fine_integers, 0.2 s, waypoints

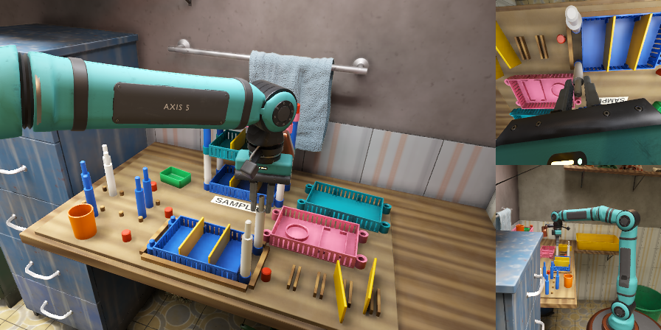R 622 -239 146, 0 -1 -100, -41 91 -1, 21. Camera 111 -514 563, 75 46 -48, 55 -84 5
62173,-23947,14598,6600,-30691,134,2110

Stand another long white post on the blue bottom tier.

62115,-23935,14628,6603,-30707,126,2594
